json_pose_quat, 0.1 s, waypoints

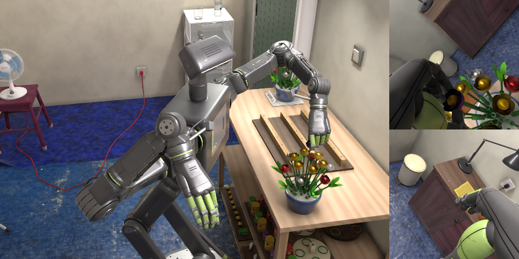R 200 -461 433, -1 0 -100, 82 -57 0, 96, tips 15 -12 123, 21 106 124, 4 106 125, -13 107 122, -28 104 102. L 416 122 292, 1 1 -100, -23 97 1, 15, tips 17 -24 106, 17 -66 108, 7 -43 73, -10 -40 65, -22 -39 58. Base. Camera 472 -1177 1149, -31 79 -53, 93 36 -2
{"right": {"position": [0.200, -0.461, 0.433], "rotation": [0.000, 0.885, 0.466, -0.004], "gripper": 0.096, "thumb": [0.015, -0.012, 0.123], "index": [0.021, 0.106, 0.124], "middle": [0.004, 0.106, 0.125], "ring": [-0.013, 0.107, 0.122], "little": [-0.028, 0.104, 0.102]}, "left": {"position": [0.416, 0.122, 0.292], "rotation": [0.006, -0.115, 0.993, 0.005], "gripper": 0.015, "thumb": [0.017, -0.024, 0.106], "index": [0.017, -0.066, 0.108], "middle": [0.007, -0.043, 0.073], "ring": [-0.010, -0.040, 0.065], "little": [-0.022, -0.039, 0.058]}, "base": [0.000, 0.000, 0.000]}

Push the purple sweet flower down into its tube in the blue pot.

{"right": {"position": [0.200, -0.460, 0.433], "rotation": [0.000, 0.884, 0.467, -0.005]}, "left": {"position": [0.416, 0.122, 0.281], "rotation": [0.007, -0.121, 0.993, 0.003], "thumb": [0.016, -0.025, 0.106], "index": [0.018, -0.065, 0.108]}}
